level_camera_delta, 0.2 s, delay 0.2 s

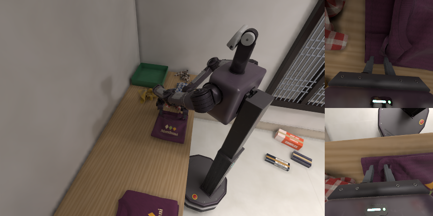R 227 1116 1015, 0 100 0, -21 0 -98, 29. L 14 1115 1071, 0 100 0, -20 0 -98, 29. Base. Camera 1145, 2 70 71, 100 -2 0

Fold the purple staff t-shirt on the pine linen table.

R500503527500500500500 L511504526501501500499 B500500500
